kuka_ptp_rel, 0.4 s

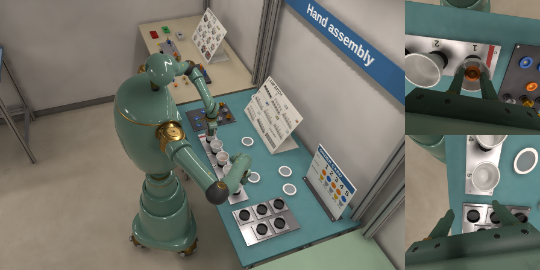R joints 81 77 -104 122 -130 84 -83, 330 -358 154, -1 0 -100, 96 30 -1, 85. L joints 74 29 -107 107 90 -84 103, 359 103 82, 1 0 -100, 11 99 0, 34. Torso joints 461. Base. Camera -170 -1174 1547, 24 64 -73, 94 -33 2

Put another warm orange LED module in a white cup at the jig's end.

L: PTP_REL {A1 -0.20, A2 -0.15, A3 -0.03, A4 -0.25, A5 -0.21, A6 0.13, A7 -0.06}
L: GRIP(28.2)
